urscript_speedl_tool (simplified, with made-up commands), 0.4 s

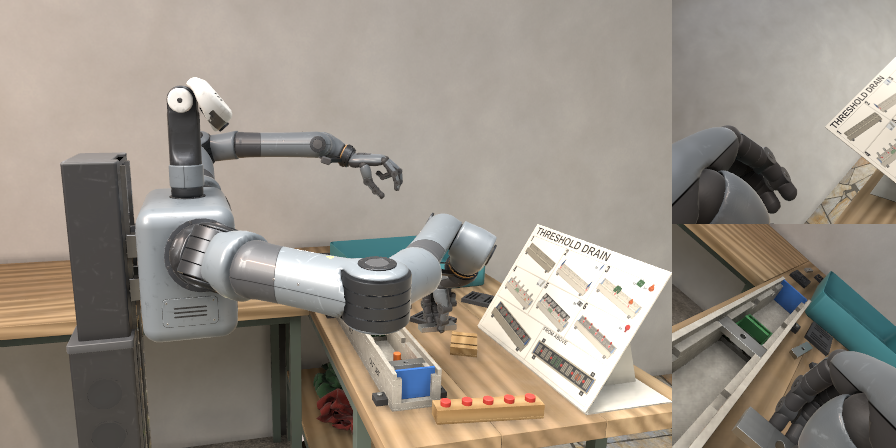R 215 456 1111, 0 100 2, -27 -1 96, 17, tips 17 29 123, 25 63 124, 6 62 124, -13 41 58. L 146 237 1535, 48 87 -10, -85 49 17, 31, tips 17 -23 124, 26 -71 125, 6 -71 124, -13 -40 67. Base. Camera 565, 0 21 98, 100 0 0

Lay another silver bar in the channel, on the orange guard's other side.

right: speedl(in_tool([0.205, 0.061, -0.011, -0.02, 0.01, 0.12]), a=5)
right: rq_move(248)
right: set_thumb([0.000, 0.000, 0.000])
right: set_index([0.000, 0.000, 0.000])
right: set_middle([0.000, 0.000, 0.000])
right: set_ring([0.000, 0.000, 0.000])
left: speedl(in_tool([0.000, 0.000, 0.000, 0.00, 0.00, 0.00]), a=5)
left: rq_move(172)
left: set_thumb([0.000, 0.000, 0.000])
left: set_index([0.000, 0.000, 0.000])
left: set_middle([0.000, 0.000, 0.000])
left: set_ring([0.000, 0.000, 0.000])
set_base([0.000, 0.000, 0.000])
